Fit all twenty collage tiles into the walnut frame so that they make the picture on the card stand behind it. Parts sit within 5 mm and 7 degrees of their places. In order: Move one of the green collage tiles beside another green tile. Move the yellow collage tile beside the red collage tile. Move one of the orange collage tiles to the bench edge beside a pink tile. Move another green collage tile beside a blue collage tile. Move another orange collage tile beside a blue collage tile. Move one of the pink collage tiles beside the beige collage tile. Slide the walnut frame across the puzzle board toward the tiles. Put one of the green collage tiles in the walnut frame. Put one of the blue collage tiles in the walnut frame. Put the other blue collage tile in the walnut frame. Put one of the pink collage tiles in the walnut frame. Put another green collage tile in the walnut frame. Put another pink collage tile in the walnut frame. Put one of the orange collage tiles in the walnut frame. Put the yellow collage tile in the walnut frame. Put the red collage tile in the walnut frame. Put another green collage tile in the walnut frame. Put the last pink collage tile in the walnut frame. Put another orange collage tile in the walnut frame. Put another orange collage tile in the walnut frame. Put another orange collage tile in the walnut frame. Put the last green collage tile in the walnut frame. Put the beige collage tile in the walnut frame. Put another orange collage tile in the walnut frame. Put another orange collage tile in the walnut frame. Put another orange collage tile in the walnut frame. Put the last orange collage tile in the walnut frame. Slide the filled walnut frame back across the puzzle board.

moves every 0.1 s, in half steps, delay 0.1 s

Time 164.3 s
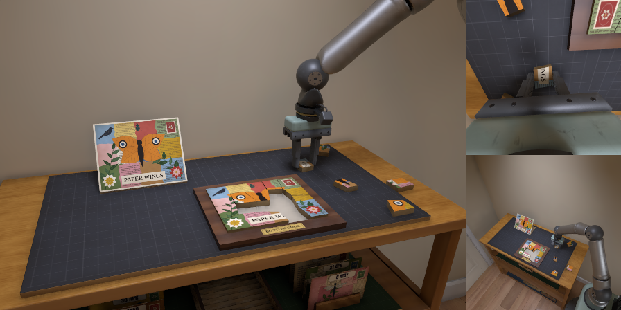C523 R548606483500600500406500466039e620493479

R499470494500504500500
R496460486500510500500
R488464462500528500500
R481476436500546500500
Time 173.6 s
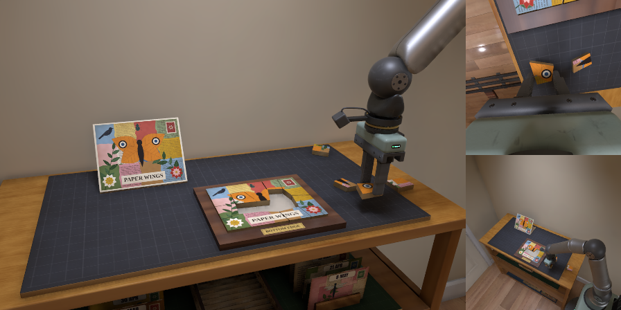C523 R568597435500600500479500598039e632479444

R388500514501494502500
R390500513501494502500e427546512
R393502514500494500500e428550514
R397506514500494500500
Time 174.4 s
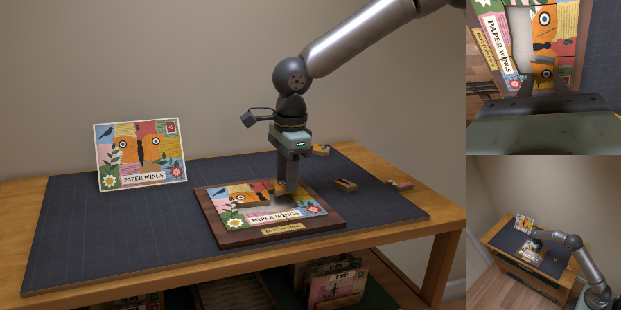C523 R528599440501600500471500596039e606498447

hold
hold
R500504500
R501508502
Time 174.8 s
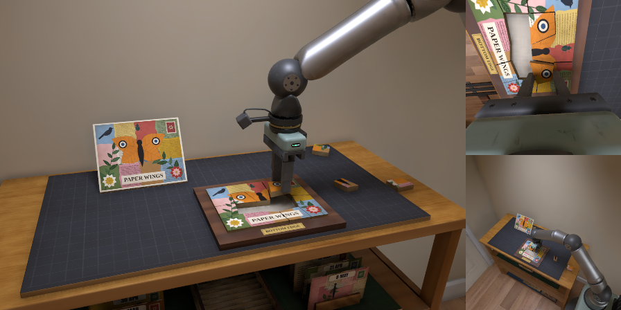C523 R527600440500600500471500596039e606498447

R501508502
R500508500
R500508500
R500506500
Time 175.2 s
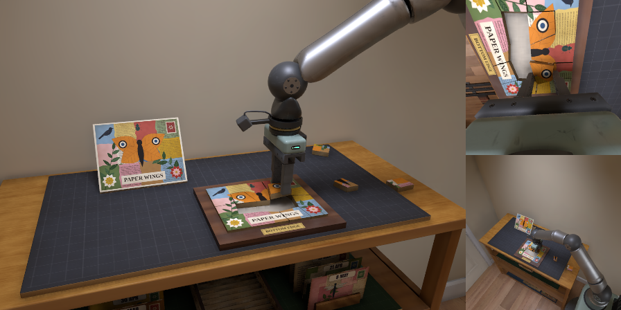C523 R527602440500600500471500596039e606499447

R500504500
hold
R500500500
hold
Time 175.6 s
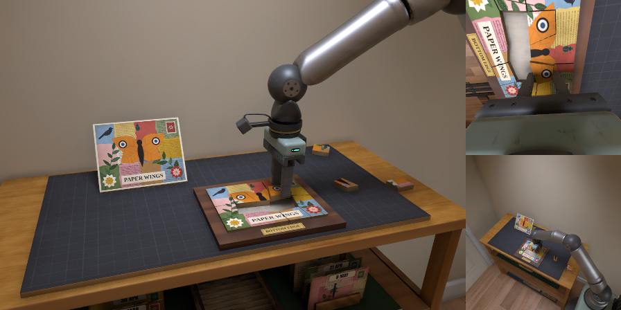C523 R527602440500600500471500596039e605499447

hold
R500504500500502500500
R499506503500504500500
R499506503500504500500
R500504500
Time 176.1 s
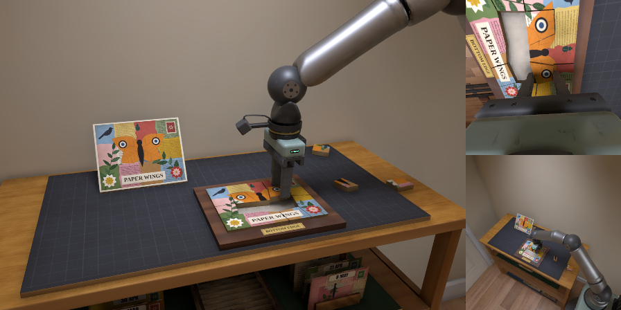C523 R527603441500600500473500596039e605499447

hold
R500502500500500500506
hold
hold
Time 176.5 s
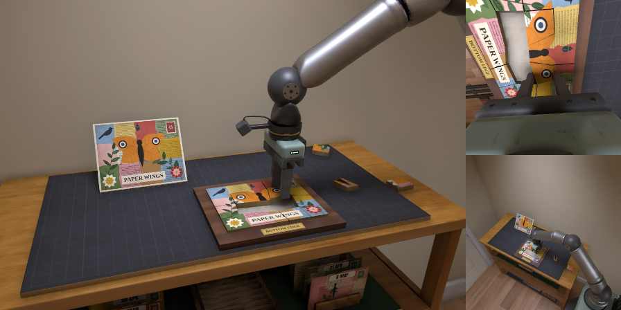C523 R527604441500600500473500596045e605499447

hold
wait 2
R500496500
R503492501
R517482504
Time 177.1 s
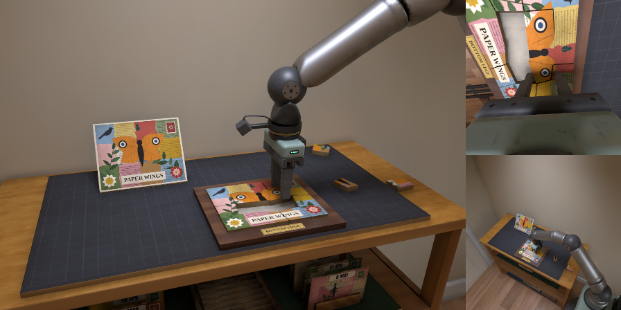C523 R527603441500600500473500596045e605499447

R535476511500498500509
R561478519
R583486525500496500500
R598494529
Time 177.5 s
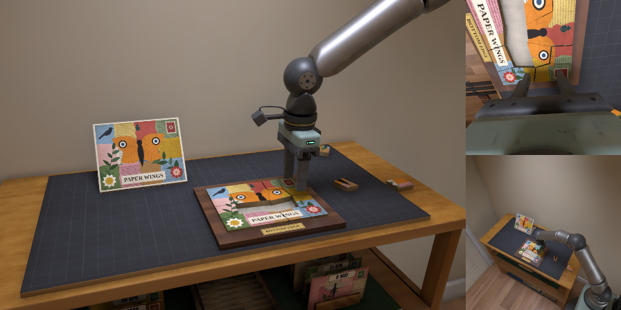C523 R540599444500600500471500596054e615490449

R603498532501496497500
R603500532501496497500
R603500532500496500500
R605498531500496500500
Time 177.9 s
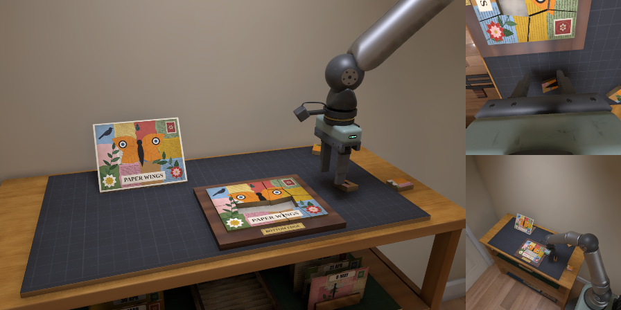C523 R563599451499600500469500595054e631480451

R603498532499496498500
R602500530499496498500
R602502530499494498500
R600504531
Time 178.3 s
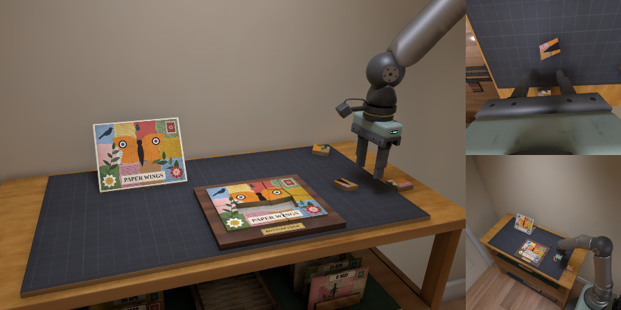C523 R586599458500600499465501594054e647473453

R593510529502496499500
R573520523
R550524515
R526520509
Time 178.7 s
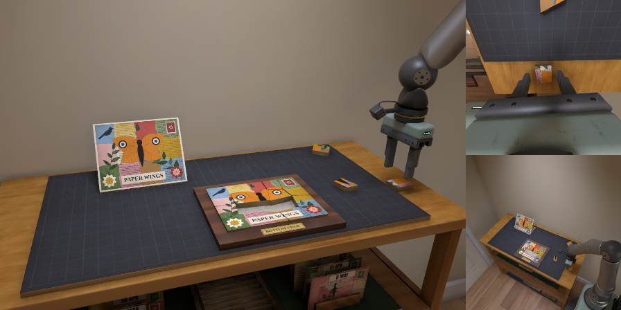C523 R602602463500600500463500593054e655471453

R510512502
hold
R500502500500498500500
hold
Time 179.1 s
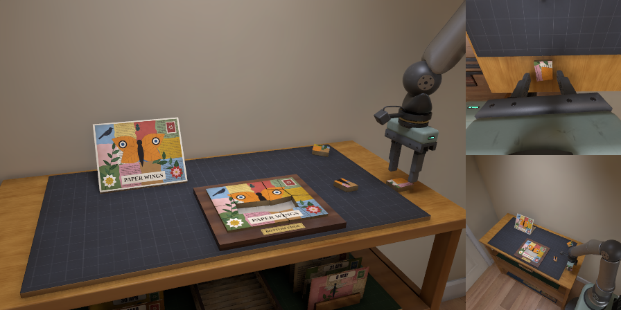C523 R603604463500600500463500593054e654471453

hold
R500504500
R498510501
R498516501
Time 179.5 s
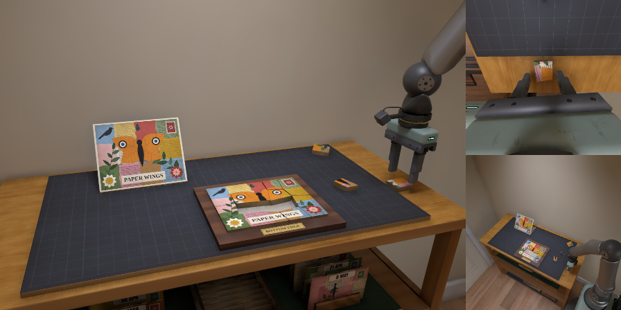C523 R603605463500600500463500593054e653472453

R501522502
R501520502
R500512500
R500506500
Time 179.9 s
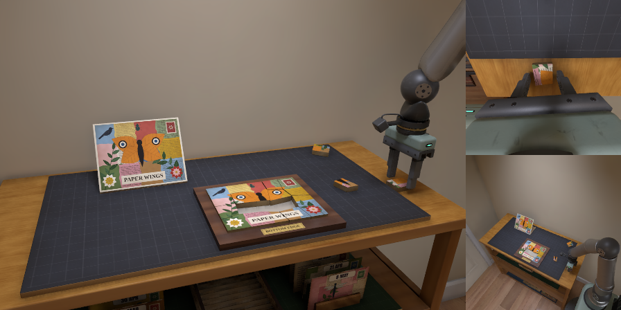C523 R603609463500600500463500593054e649473454

hold
hold
R500500500500500500482
hold
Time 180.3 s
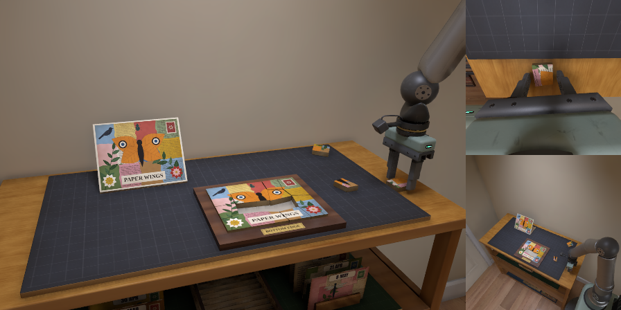C523 R603609464500600500463500593040e648473454

hold
hold
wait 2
R500492500
R500482500
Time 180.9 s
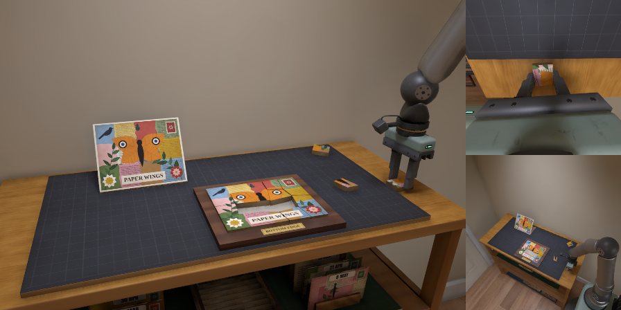C523 R603609464500600500463500593039e649473454

R497462499
R492448497
R474454490500502500500
R449468478
